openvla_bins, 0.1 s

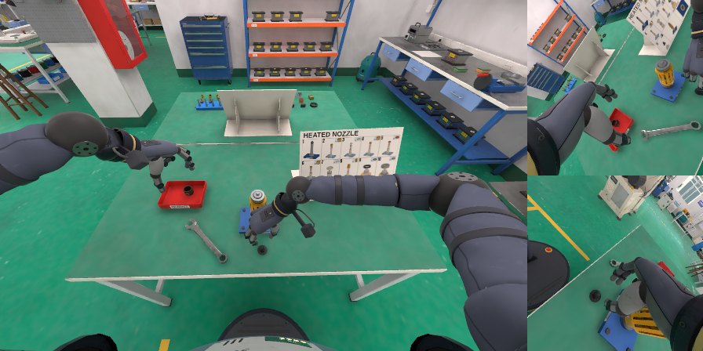R -1 202 597, 0 68 74, -96 21 -19, 38, tips 15 21 124, 24 73 125, 6 73 126, -10 40 66, -21 40 59. L -239 1 504, 0 67 74, -49 64 -58, 80, tips 15 1 125, 24 -94 126, 6 -94 125, -10 -41 67, -21 -39 60. Base. Head 0 48. Camera 685, 0 -67 -74

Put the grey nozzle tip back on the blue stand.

128 134 135 128 122 122 100 128 128 128 128 128 128 128 128 128 128 128 128 128 128 128 128 128 128 128 128 128 214 128 128 128 128 128 128 128 128 128 128 128 128 128 128 128 128 128 128 128 128
